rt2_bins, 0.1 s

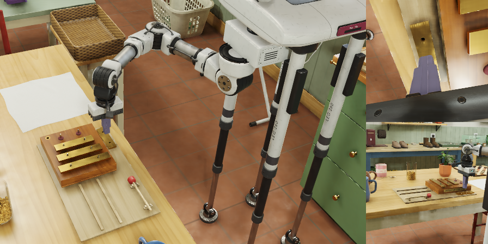R 681 -115 56, 0 0 -100, 100 3 0, 0. Camera 1137 1140 1182, -41 -66 -63, -88 47 7

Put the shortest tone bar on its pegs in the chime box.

0 128 127 122 127 126 126 255
